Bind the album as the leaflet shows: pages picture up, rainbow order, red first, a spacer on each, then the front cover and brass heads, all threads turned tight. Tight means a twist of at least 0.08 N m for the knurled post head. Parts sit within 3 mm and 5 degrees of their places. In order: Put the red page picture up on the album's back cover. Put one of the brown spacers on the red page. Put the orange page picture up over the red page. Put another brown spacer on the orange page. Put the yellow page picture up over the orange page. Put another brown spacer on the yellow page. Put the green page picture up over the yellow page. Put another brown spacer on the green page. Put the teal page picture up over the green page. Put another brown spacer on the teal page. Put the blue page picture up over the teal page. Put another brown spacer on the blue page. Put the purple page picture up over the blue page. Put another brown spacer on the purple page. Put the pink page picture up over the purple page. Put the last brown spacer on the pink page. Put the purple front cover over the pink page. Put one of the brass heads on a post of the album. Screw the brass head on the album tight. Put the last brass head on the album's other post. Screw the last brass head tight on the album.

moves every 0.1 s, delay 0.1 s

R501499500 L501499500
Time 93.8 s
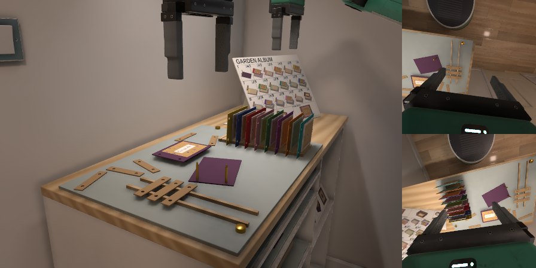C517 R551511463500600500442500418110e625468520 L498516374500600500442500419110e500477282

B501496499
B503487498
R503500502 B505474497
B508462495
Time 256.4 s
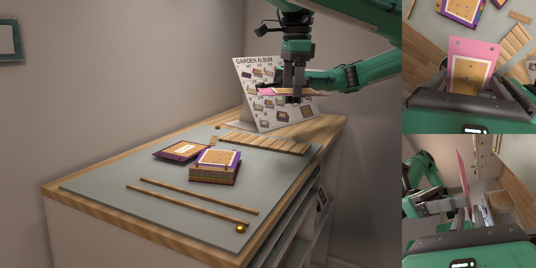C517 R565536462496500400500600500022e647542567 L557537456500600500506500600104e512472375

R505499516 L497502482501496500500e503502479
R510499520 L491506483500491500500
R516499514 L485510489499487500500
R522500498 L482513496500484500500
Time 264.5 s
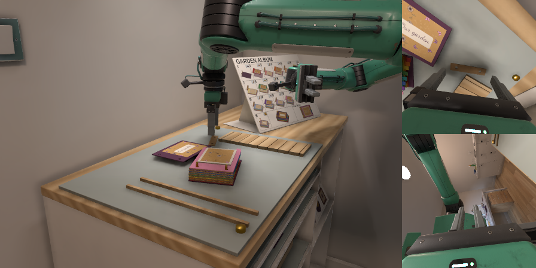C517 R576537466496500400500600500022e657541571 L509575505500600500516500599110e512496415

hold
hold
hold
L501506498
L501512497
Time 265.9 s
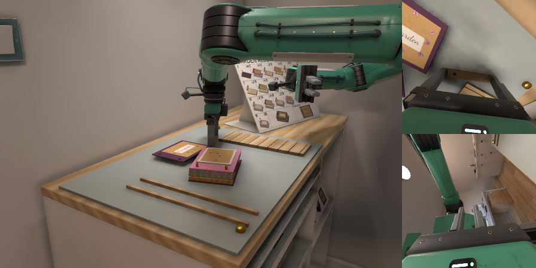C517 R576536465496500400500600500022e657541571 L509585505500600500517500599110e511501415

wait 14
L501500499499500500489
hold
hold
hold
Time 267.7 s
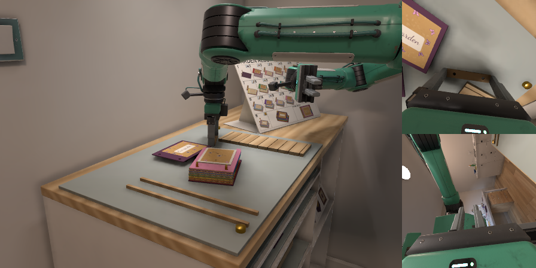C517 R576536465496500400500600500022e657541571 L509585505500600500517500599105e512501415

L501499499
L501491499500500500493
L501483498500499500504e500491499
L500479490500494500500e498487491
L500480481500489500500e496487483
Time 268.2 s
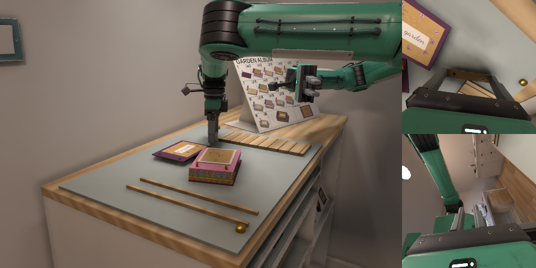C517 R576536466496500400500600500022e657541571 L509580504500600500515500599104e511499415

L500482474500485500500e495488477
L500485472500483500500
L499488471500482500500
L499488471500482500500
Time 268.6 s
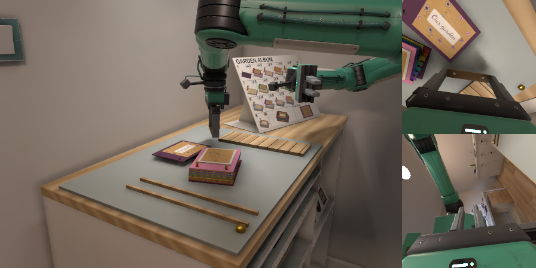C517 R576536465496500400500600500022e657541571 L509573493499600500492500600104e509493404

L500489470499482499500
L501490470499483499500
L500491470500483500500e500491474
L500493470500483500500
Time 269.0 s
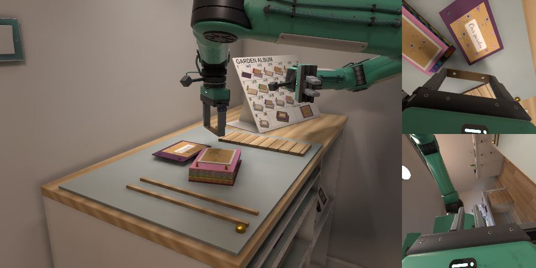C517 R576536465496500400500600500022e657541571 L508569480500600500465500594104e508490391

L500493470500482500500
L500494470500482500500
L500495469499483500500
L500496469499483500500
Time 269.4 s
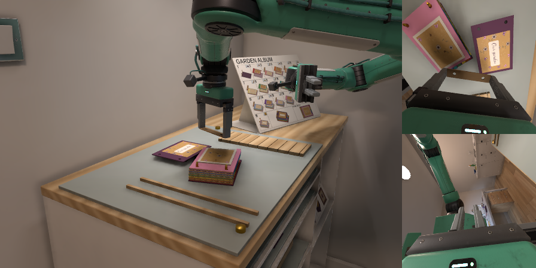C517 R576536465496500400500600500022e657541571 L508567467500600500441500581104e508488378

L500497469500482500500
L500498469500482500500e505500473
L500499469500483500500e506499473
L500500470500483500500
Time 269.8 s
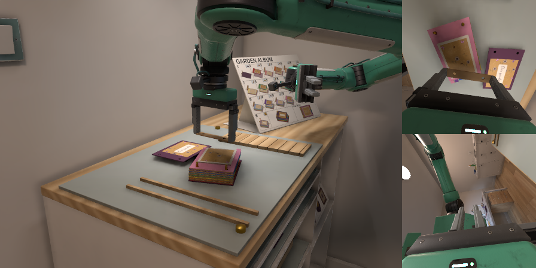C517 R576536465496500400500600500022e657541571 L507566453500600500421500562104e510488364

L501502469499482500500
L501503470499483500500
L500503472500484500500
L500503475500486500500
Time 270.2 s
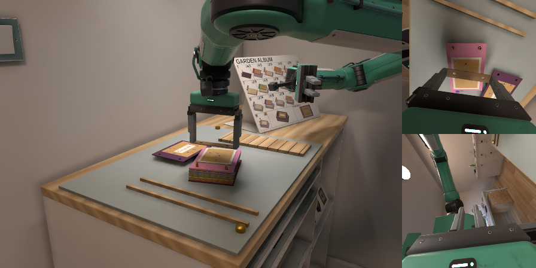C517 R576537465496500400500600500022e657541571 L506567440500600500408500539104e513489351

L501501483500490500500
L501500490499494500500
L501500495
L501500499500499500500
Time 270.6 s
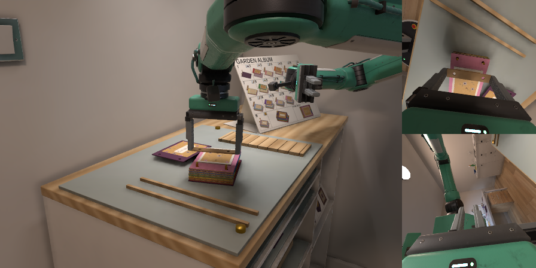C517 R576536465496500400500600500022e657541571 L506568433500600499403500526104e516491343

L501499500
hold
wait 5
R502500501 L502499501
hold
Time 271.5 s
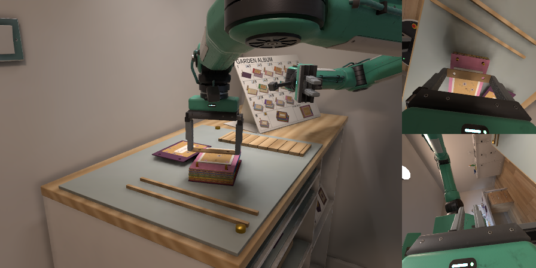C517 R576536465496500400500600500022e657541571 L506568433500600500403500526104e517492343

hold
R502499500
hold
L501499499
L500500492
L498502485501500500500
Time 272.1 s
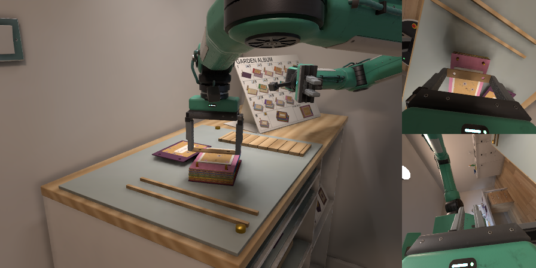C517 R576537465496500400500600500022e657541571 L506568433500600500403500526104e517492343

L497505483
L498508486501501500500
L500510493e502500496
L501510498
